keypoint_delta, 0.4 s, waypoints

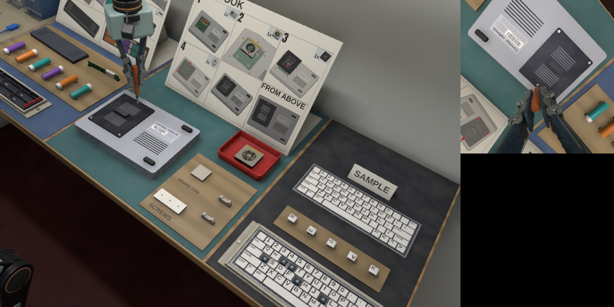R -180 629 827, 2 100 -6, -91 0 -41, 11. Base. Camera 739, 7 73 68, 100 -9 0

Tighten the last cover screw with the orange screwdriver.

R506500503488500477496500519 B500500500
